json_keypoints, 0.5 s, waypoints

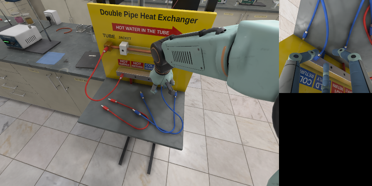R 491 241 1024, 33 2 -94, -10 99 -2, 44, tips 0 -29 146, 25 15 147, -27 18 147. Base. Head 14 49. Camera 51 229 1459, 64 16 -75, 25 -97 0
{"arm": {"points": [451.1, 238.9, 1137.0, 494.1, 209.3, 1024.3, 487.6, 273.0, 1023.3], "thumb": [0.0, -28.9, 146.4], "index": [25.3, 14.6, 146.8], "middle": [-26.6, 17.7, 147.3]}, "base": [0.0, 0.0, 0.000], "head": [0.249, 0.850]}

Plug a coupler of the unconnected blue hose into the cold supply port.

{"arm": {"points": [451.5, 308.0, 1121.5, 495.2, 297.6, 1006.4, 464.2, 347.1, 1005.0], "thumb": [0.0, -27.2, 146.4], "index": [23.3, 13.6, 146.8], "middle": [-23.6, 13.7, 146.3]}, "base": [-0.1, 0.0, 0.000]}
